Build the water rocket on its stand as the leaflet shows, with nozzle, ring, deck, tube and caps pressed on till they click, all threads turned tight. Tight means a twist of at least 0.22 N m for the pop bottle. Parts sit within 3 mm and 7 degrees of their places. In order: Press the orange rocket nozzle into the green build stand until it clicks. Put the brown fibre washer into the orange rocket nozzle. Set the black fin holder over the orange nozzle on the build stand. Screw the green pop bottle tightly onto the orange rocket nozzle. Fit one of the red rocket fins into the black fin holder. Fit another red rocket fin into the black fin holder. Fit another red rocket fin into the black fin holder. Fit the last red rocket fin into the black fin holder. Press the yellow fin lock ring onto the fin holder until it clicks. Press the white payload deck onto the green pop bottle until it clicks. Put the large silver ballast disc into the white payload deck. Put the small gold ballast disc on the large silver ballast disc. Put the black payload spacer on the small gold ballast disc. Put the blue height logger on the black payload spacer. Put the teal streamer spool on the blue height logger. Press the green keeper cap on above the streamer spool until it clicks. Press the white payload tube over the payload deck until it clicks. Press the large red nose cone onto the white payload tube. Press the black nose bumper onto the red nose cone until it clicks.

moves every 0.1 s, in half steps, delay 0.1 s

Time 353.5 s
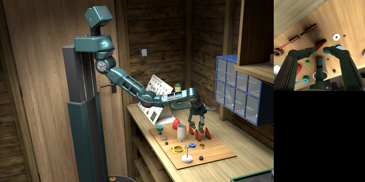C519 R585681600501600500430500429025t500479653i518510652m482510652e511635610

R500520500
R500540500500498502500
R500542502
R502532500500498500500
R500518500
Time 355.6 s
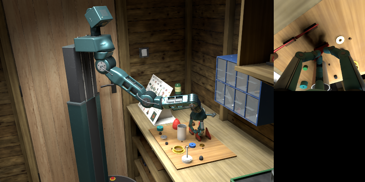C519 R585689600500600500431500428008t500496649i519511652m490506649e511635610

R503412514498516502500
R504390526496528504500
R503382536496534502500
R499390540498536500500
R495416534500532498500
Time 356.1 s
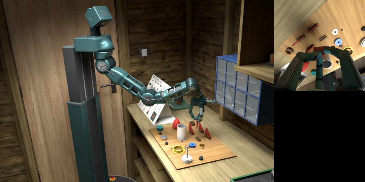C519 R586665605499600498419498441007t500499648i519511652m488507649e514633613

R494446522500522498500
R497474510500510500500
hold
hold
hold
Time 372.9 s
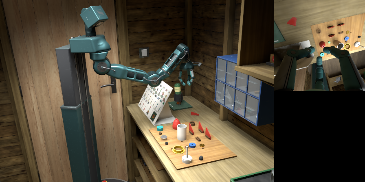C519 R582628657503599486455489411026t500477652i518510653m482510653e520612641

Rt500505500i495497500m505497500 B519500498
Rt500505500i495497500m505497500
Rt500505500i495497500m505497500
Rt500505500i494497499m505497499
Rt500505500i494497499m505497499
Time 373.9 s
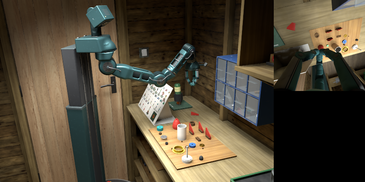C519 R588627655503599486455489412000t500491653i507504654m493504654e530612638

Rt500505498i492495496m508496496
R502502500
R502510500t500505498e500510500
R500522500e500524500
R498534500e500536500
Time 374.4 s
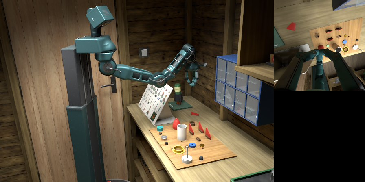C519 R588629655503599486455489411000t500492653i507504654m494504654e530613638

R500544500i493496496m507496496e498544500
R500554500e496550500
R500550500e498546500
R500540500e500540500
R500536500m506496496e500538500
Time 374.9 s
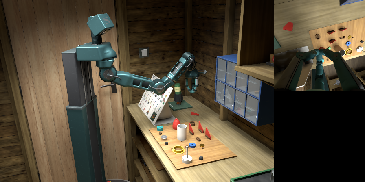C519 R588642655503599486455489411000t500492653i507504654m494504654e529625638

R498540500i494496496e500540500
R500538500e500538500
R500536500t500504498e500536500
R500534498e500534500
R500534498e500536500
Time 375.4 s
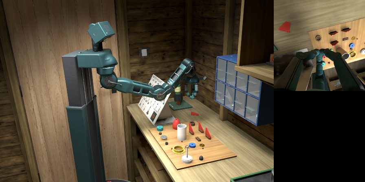C519 R588652655503599486455489411000t500492653i507504654m494504654e529635638

R500538500e500540500
R500540500m506497496e500540500
R500538500e500538500
R500532500i494497496e502534500
R500522500e504526500
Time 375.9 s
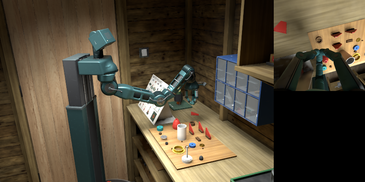C519 R588663655503599486455489411000t500492653i507504654m493504653e529646638

hold
hold
hold
hold
R500502500
R500504502t500503498m505497497
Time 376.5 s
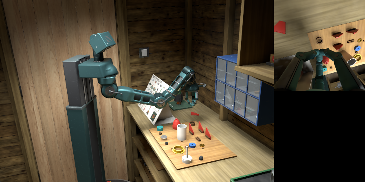C519 R588664655503599486455489411000t500492653i507504653m493504653e530649638

R507512517504498498500
R517524537510496495500i495497497
R527540564519496493500
R533554589525496492500
R536564603529498490500
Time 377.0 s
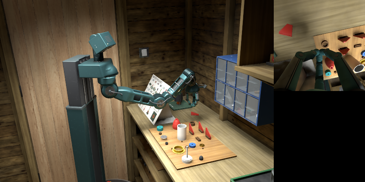C519 R592670663506600494457497410000t500492653i507504653m493504653e528651640

R533568609533500489500
R526568604535504489500
R520566598533506491500
R514552575525508494500
R510538549518508497500
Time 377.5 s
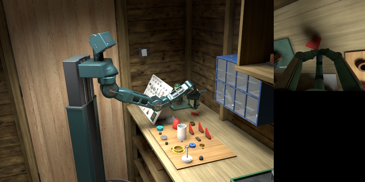C519 R600687692514596522456526414000t500492653i507504653m493504653e524657646

R506520525
R501506508504500498500t500504498
R500500502502500498500
hold
R500502498
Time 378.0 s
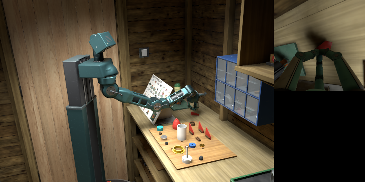C519 R601692699517594530454534418000t500492653i507504653m493504653e522659648

R500514500
R500528500
R498530500
R500524500
R498518496500498500500
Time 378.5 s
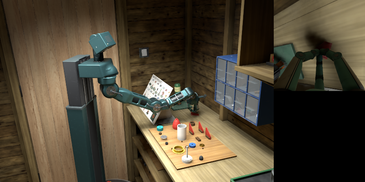C519 R601697699517594530454534418000t500492653i507504653m493504653e522661647

R497512492500494500500
R495506484500490500500
R494506477500486500500m504498497
R494506473500484500500i496498497
R494506473498484502500
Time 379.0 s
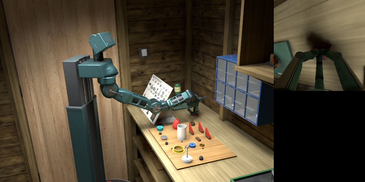C519 R600699696515594531460535415000t500492653i507504653m493504653e522661645

R494504475498484502500
R494504473500484500500
R494504473500484500500
R494504473500484502500
R494504473500484502500
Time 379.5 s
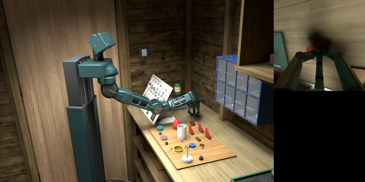C519 R599700690511594533473535410000t500492652i507504652m493504652e524660640

R494504475500484500500
R494504475500484500500t500503498
R494504475498484502500
R494504475500484502500
R494500477500486500500
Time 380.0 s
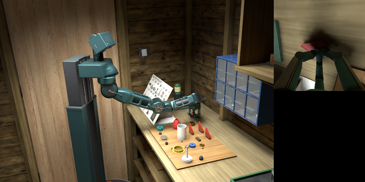C519 R597700683505594534486534407000t500492652i507504652m493504652e527657636

R495496486500492500500
hold
R500500500
hold
R500500500
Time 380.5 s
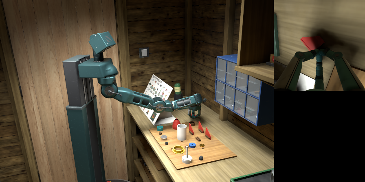C519 R596700680503594534492535406000t500492652i507504652m493504652e528655634

R500492500
R500484500
R500472500
R500462500
R500458500
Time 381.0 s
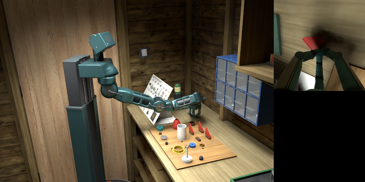C519 R596696680503594534492534406000t500492652i507504652m493504652e528654635

R500462500
R500476500
hold
hold
R500500500
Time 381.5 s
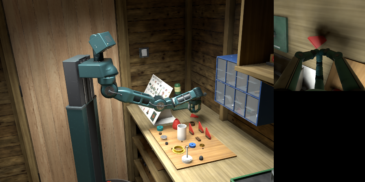C519 R596689680503594534492534406000t500492652i507504652m493504652e529652635

Rt500503499m504498498
Rt500494503i505503502m495503502
Rt500471508i524514507m475514508
Rt500444505i549528506m454527506
Rt500439499i555532500m444533499
Rt500461496i541524495m458524495
Rt500476494i525515493m474515493
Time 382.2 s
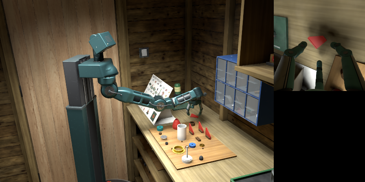C519 R596689680503594534492534406099t500439659i549529660m452528660e529652635

Rt500487495i512507495
Ri505503497m495503497
hold
R498500502498500502500t500505500i498499499m502499499
R491504515489510507500t500516501i493496500m507496500
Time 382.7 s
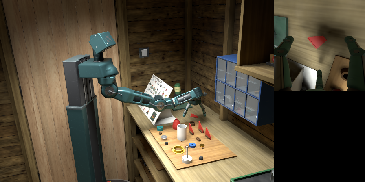C519 R596689680503594534492534406148t500414652i574543653m426543653e529652635

R483508533479520514500t500514500i490494500m510494500
R479508542475526516500t500509500i490494500m510494500
R481502541477526512500t500504500i491495500m509495500
R486502525487518507500t500504500i491495500m509495500
R495500508496506502500t500504500i490494500m509495500
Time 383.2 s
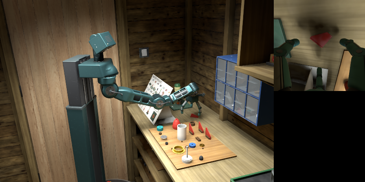C519 R592690687497598518473516405123t500431653i561535653m439535653e527652644

Rt500506500i490495500m509495500
Rt500507500i490494500m509495500
Rt500508500i490494500m510494500
Rt500508500i490494500m510494500 B501500498
Rt500508499i490494495m510494497 B506500488
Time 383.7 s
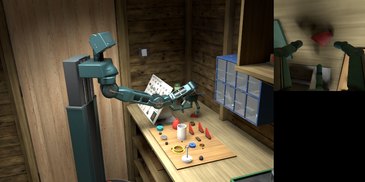C519 R591690688496599516470514406094t500440653i546526653m453527653e527653645

Rt500508500i490494490m510494492 B514500472
R504502496t500508500i493496492m510494488 B519499461
Rt500511496i496498493m504497493 B517499464
R502500496t500512491i497498495m503498494 B510500480
R494496504t500511489i498499496
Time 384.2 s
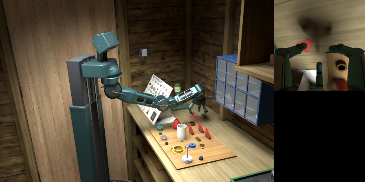C519 R604691670498599516461514409062t500454652i532518643m469518642e534652634

R491494507t500505494
Rt500503495
Rt500502501i496498498m504498498
Rt500497503i500500499m500500499
Rt500500498i501500500m499500500
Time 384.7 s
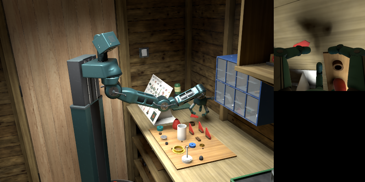C519 R604690669498599516460514409051t500465641i529517639m471517639e535653633

hold
hold
hold
R495510518494514504500
R487518541485530507500
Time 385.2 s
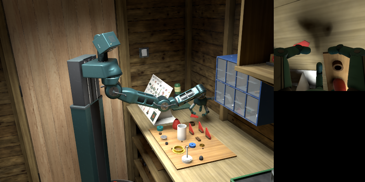C519 R604690669498599516460514409052t500465639i530517639m470517639e535653633

R478522568479544506500
R477522582478554502500
R482516573484546497500
R488506551493532493500
R494502526496516496500
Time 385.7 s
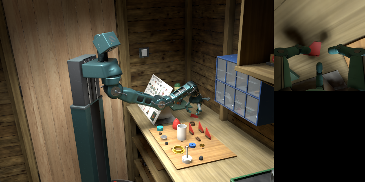C519 R599696685498600501428500430052t500465639i530517639m470517639e529656648

hold
hold
hold
R500516500
R500530502
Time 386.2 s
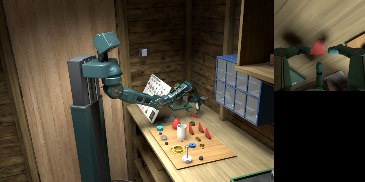C519 R599696689500600500423500436052t500465639i530517639m470517639e527657651

R498530502
R500522500
R500520500
R500518500
R500516500
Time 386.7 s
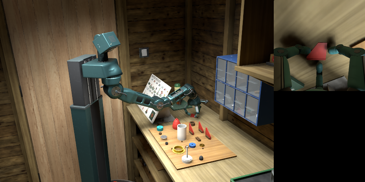C519 R599703689500600500423500436052t500465639i530517639m470517639e526659651

R500514500
R498510498
Rt500500501i500500501m500500501
Rt500500501
hold
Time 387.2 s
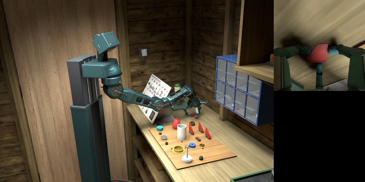C519 R599705689501600500424501436051t500466639i529517638m471517638e526660651

Rt500503498i498499498m503499498
Rt500505498i496498498m504498498
R500510500i496498498m504498498
Ri496498499m503498499
Rt500497502i499500500m501500500
Rt500499501i497498499m503498499
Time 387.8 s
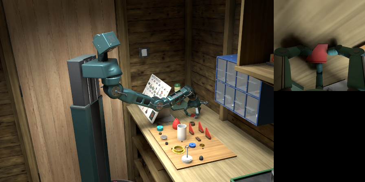C519 R599705689500600500424500436044t500470637i526515636m474515636e526659651

Rt500501500i496497498m505497498
hold
Rt500503498i494497498m505497498
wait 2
R498500500
R498494500
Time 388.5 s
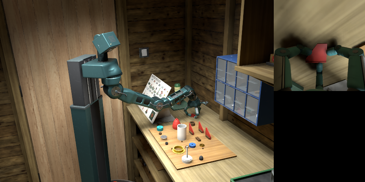C519 R599705689500600500423500436042t500469636i525514636m475514636e526660651

R500488500
R500482500
R500482498
R500484498
R500486500
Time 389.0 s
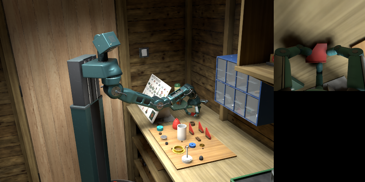C519 R598702689500600500424500436042t500469636i525514636m475514636e526659651

R500488500i496496498m504496499
Ri496496498m504496499
R500498500i496496498m504496498
Ri496496498m504496498
Ri496496498m503496498
Ri496496498m503496498
R500492500i496496498m503496498e500494500
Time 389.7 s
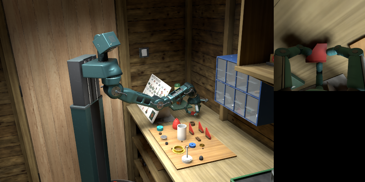C519 R598700689500600500424500436042t500469636i525514636m476514637e527658651

R500480500t500503499i496496498m503496498e500482500
R500468500i496496498m503496498e500470500
R500458500i496496498m503496498e500462500
R500454500i497495498m503496498e500460500
R500458500i497495498m503496498e500462500
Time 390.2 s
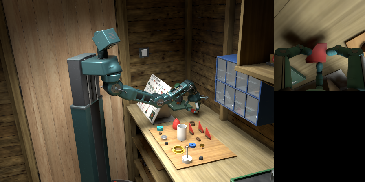C519 R599693689500600500424500436042t500469636i525514636m476514637e527652651

R500462500i497495498m503496498e500464500
R500464500i497495498m503496498e500464500
R500466500i497495498m503496498e498464500
R500464500i497495498m503496498e498464500
R498464500i497495498m503496498e498466500
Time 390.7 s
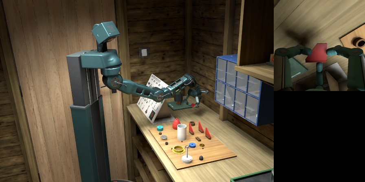C519 R599682689500600500424500436042t500469636i525514636m476514637e527642651

R500462500i497495498m503496498e498464500
R500466500i497495498m503496498e498464500
R500462500i497495498m503496498e500462500
R500464500i497495498m503496498e498464500
R500464500i497495498m503496498e500464500
